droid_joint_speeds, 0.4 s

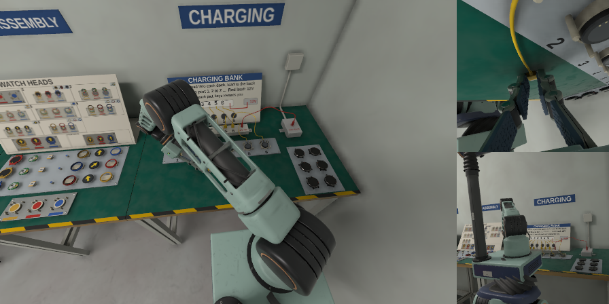R joints -38 64 0 72 -17 92 -15, 401 193 22, -37 -67 -64, 88 -48 0, 14. Torso joints 323. Base. Camera -6 127 651, 60 -7 -79, -11 -99 0

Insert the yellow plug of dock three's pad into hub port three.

[-0.11, -0.38, -0.06, 0.16, -0.01, -0.08, 0.26, 1.00, 0.000, 0.000, 0.000, 0.000]
